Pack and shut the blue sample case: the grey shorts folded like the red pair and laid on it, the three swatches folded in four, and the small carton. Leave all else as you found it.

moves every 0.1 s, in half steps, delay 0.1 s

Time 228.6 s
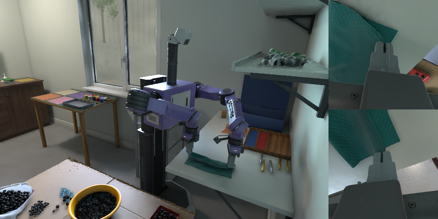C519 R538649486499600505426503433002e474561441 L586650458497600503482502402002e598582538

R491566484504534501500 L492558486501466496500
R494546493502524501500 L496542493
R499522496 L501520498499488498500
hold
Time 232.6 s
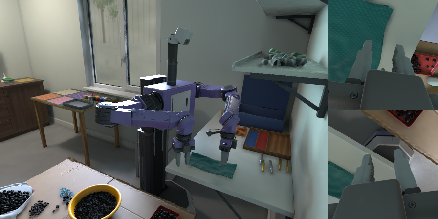C519 R524638445500600500403500474033e440576447 L579643460499600494452494413033e603576543

L483478538508536498500e513494511
L483478536508538498500
L481486536506538498500
L479494535504538499500
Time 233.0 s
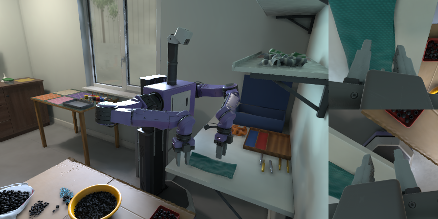C519 R524638445500600500403500474033e440576447 L575639466500600498433499426036e605574545

L475500538502538499500
L475502538502538499500e516506512
L475500538501538502500
L473502537501538502500
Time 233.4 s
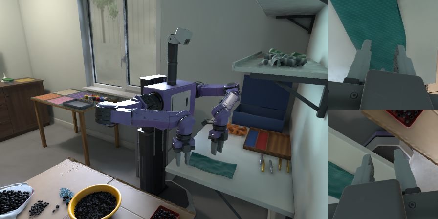C519 R524638445500600500403500474033e440576447 L571638473500600500417500444036e608573548

L475502536500538500500
L473502537502538499500
L475500536502538499500e514508513
L475500536500538500500e513512511
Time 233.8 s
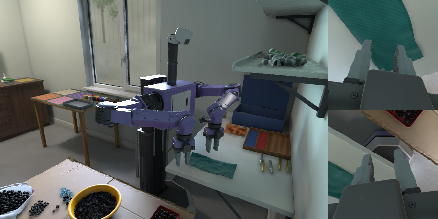C519 R524638445500600500403500474033e440576447 L566639479500600500406500465036e611574550

L475502538500538500500e513514511
L475502538500538500500
L473502539500538500500
L473502537500538500500
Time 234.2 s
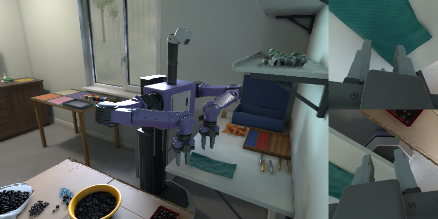C519 R524638445500600500403500474033e440576447 L563639485500600500401500485036e613576552

L475502536502538499500e508512506
L475502536502538499500
L475502538502538499500
L475502538501538502500
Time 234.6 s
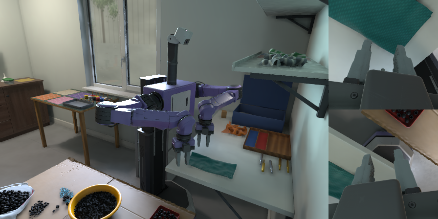C519 R524638445500600500403500474033e440576447 L557639492500600500401500511036e614578553

L475502538501540502500
L475502536500540500500e502514501
L475502536500538500500e502514501
L474502534500536500500e502512501
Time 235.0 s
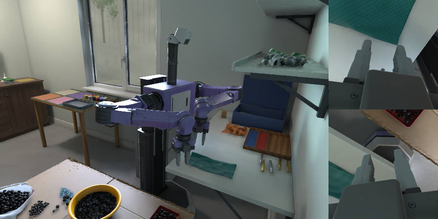C519 R524638445500600500403500474033e440576447 L553640499500600500406500535036e616579554

L484500523500524500500e502510501
L491500513e502504501
hold
hold
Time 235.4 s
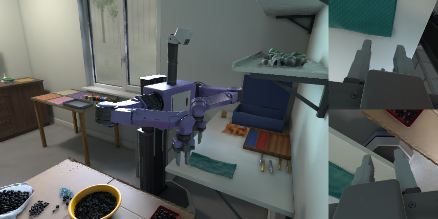C519 R524638445500600500403500474033e440576447 L549640503500600500414500550036e616581554

hold
L492520488499498498500
L483542476499496496500
L476560465498494494500e469530463
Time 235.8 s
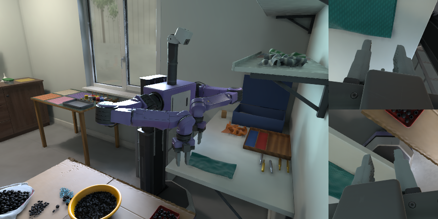C519 R524638445500600500403500474033e440576447 L549641502501600500413501550036e615581554

L473562464496492493497e467532463
L475560463496492493500e461534465
L476560467494492493500e464534468
L483558478
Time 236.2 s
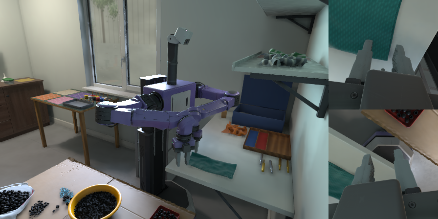C519 R524638445500600500403500474033e440576447 L544652496505600499411505546033e609586547

L491556490
L498542499
L500524500
L500514500
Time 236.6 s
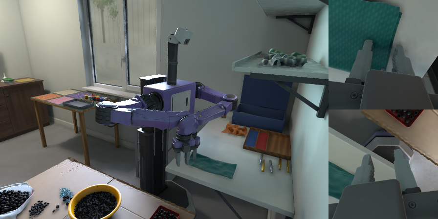C519 R524638445500600500403500474033e440576447 L543661494506600497411507544033e606591544

L500510500500500500493
L504508499499500498500
L509504495499500496488
L511504495496500495500
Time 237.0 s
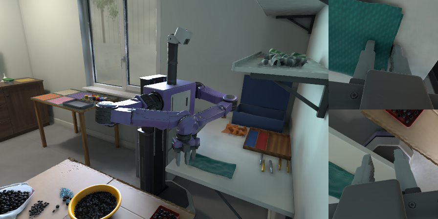C519 R524638445500600500403500474033e440576447 L543663494507600497411507544019e606592544

L513502494496500495492e500502500
L515504494496500495500e500502500
L513504494498500494494e500502500
L513504494498500494494e500500500
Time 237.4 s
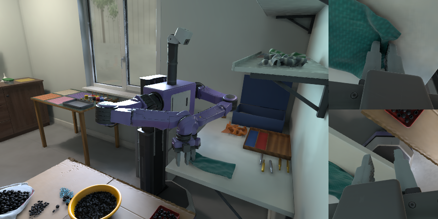C519 R524638445500600500403500474033e440576447 L545663493510599495411511544003e606592544

L511504495498500494500
hold
hold
hold
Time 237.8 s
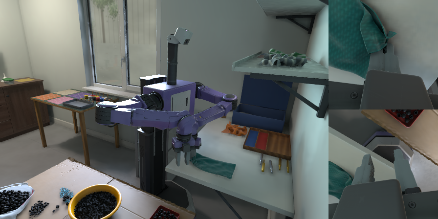C519 R524638445500600500403500474033e440576447 L546663492512599494411514544004e605591544

hold
hold
L506478498501500502500
L509454495501500504500
L514436492504502507500e518472514
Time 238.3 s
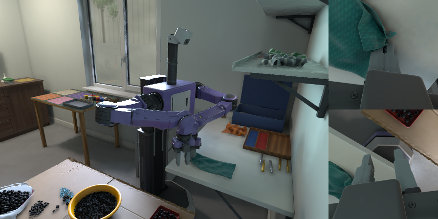C519 R524638445500600500403500474033e440576447 L546662492512599494411513544003e606591544

L520436488504502507500e516478512
L529442484504502507500
L537446477504502507500
L544452473506502507500
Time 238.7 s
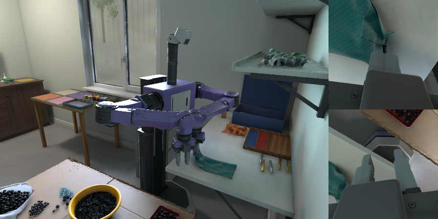C519 R524638445500600500403500474033e440576447 L549651490508600496411509545003e609586546

L550456470506502507500e514490515
L554464469504502507500e514502513
L557472468504504507500
L563478464504504507500
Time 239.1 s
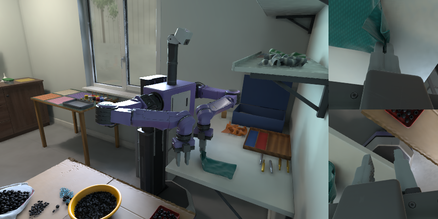C519 R524638445500600500403500474033e440576447 L558643485503600499412503546003e611584549

L565488463504502507500
L564494462504502507500e504514505
L564502462504502507500e500518500
L564510462504502507500e498522499
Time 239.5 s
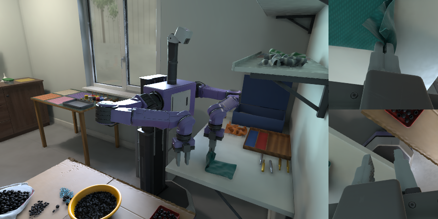C519 R524638445500600500403500474033e441575447 L569640479499600502412498548003e612585550

L562516462504502507500e492520492
L559524465502502508500e492528494
L554532469502502508500
L548540472502502506500
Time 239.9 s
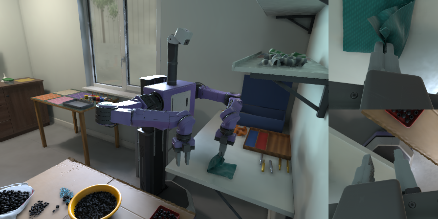C519 R524638445500600500403500474033e440576447 L580643472494600505413492549003e611589549

L543544476504502505500
L535548478504502505500
L529552484504502507500
L520554488502502508500
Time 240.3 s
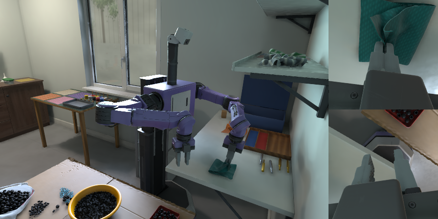C519 R524638445500600500403500474033e440576447 L588650468489599507414487550003e608593546

L514554492502502508500e481534491
L507538496501502504500
hold
hold
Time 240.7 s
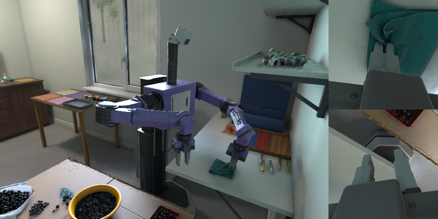C519 R524638445500600500403500474033e440576447 L591659466485598509416482551003e605599544

hold
hold
L504500499500500500505
L505500496500500500511
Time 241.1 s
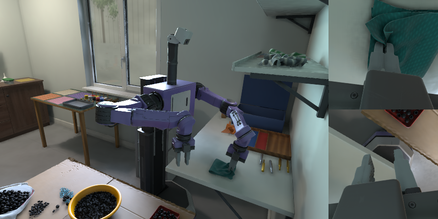C519 R524638445500600500403500474033e440576447 L591660466485599509416483551003e605599544

L507500496
L507500494500500500508
L507500494
L509500493
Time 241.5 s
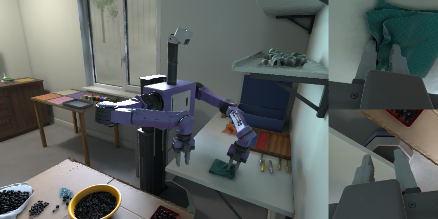C519 R524638445500600500403500474033e440576447 L592660465485598509416483551022e604599544

L514500492497500497500
L523500487495500491500
L527502484492500488500
L529498484492500488504
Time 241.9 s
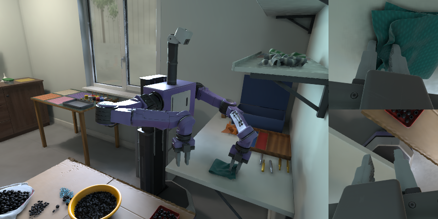C519 R524638445500600500403500474033e440576447 L595660464487599508415485551022e603598543

L522484488
L516466491497500497503
L509452493e499484498
L504450499500500500504
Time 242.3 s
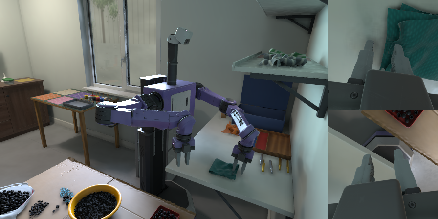C519 R524638445500600500403500474033e440576447 L599658461492600505415491552030e603596542

L492454517497498497500
L479460537493498496503
L471464554490498494500
L469464560491498496503
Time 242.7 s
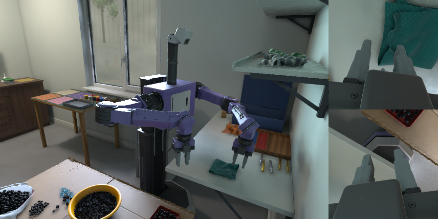C519 R524638445500600500403500474033e440576447 L598649463494600503414493551037e607593546

L467464559493498496500e550484555
L465466560493498496503e542484548
L453474563494498500500e539488550
L441484570494500502500e534492549
